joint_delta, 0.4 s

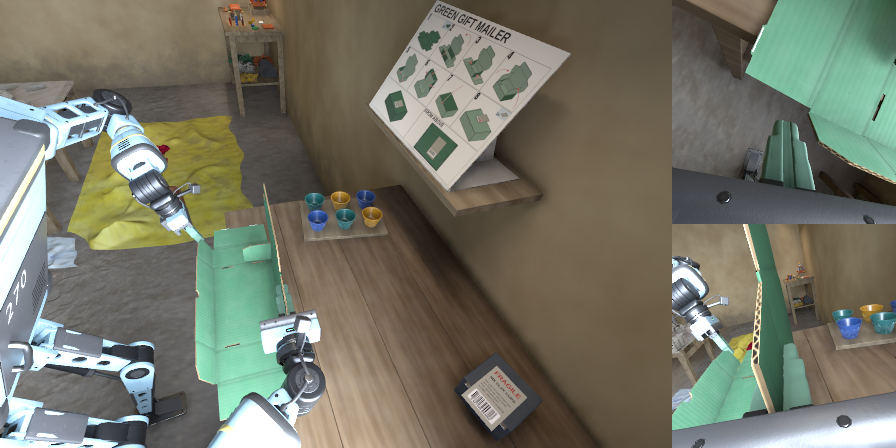R joints 81 42 -76 79 -12 53 -107, 546 -89 946, 3 100 0, 100 -3 1, 2. L joints 84 70 -95 141 -145 67 -87, 355 255 816, 37 -10 -92, 17 -97 17, 0. Torso joints 430. Base. Camera 494 -507 1553, 26 67 -69, 95 -31 6

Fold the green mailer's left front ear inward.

R497498498498501502501498 L503366471489458630552501 T499 B500500500
